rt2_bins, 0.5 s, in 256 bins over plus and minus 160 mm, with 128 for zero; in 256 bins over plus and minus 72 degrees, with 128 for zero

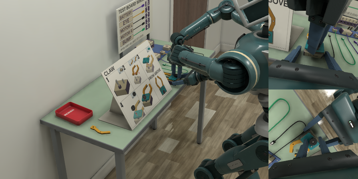R 501 -37 54, -1 0 -100, -97 24 1, 36. L 493 -37 22, 89 21 -40, 22 -97 -2, 80. Base. Camera -498 1438 999, 57 -64 -50, -76 -65 -3

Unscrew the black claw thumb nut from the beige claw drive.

0 128 128 128 128 128 128 172 128 127 128 128 128 128 131 128 128 128
